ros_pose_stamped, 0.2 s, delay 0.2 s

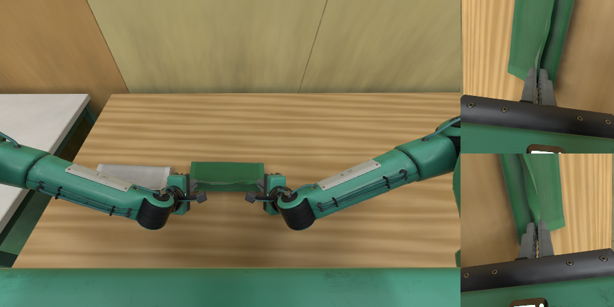R 466 -104 836, 71 25 -66, 68 0 73, 4. L 467 123 835, 70 -26 -66, -68 1 -73, 4. Base. Head 0 52. Camera 130 0 1435, 61 0 -79, 0 -100 0
right_pose: {position: {x: 0.4662, y: -0.1037, z: 0.8362}, orientation: {x: 0.609, y: 0.678, z: 0.362, w: 0.197}}
right_gripper: {position: 0.0043}
left_pose: {position: {x: 0.4675, y: 0.1235, z: 0.8346}, orientation: {x: -0.604, y: 0.683, z: -0.362, w: 0.195}}
left_gripper: {position: 0.0037}
base: {forward: 0.0000, left: 0.0000, turn_left: 0.000}
head: {pan: -0.001, tilt: 0.907}

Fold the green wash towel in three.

right_pose: {position: {x: 0.4662, y: -0.1037, z: 0.8377}, orientation: {x: 0.612, y: 0.679, z: 0.357, w: 0.192}}
right_gripper: {position: 0.0226}
left_pose: {position: {x: 0.4679, y: 0.1235, z: 0.8363}, orientation: {x: -0.610, y: 0.681, z: -0.357, w: 0.191}}
left_gripper: {position: 0.0224}
base: {forward: 0.0000, left: -0.0001, turn_left: 0.000}
head: {pan: -0.003, tilt: 0.907}
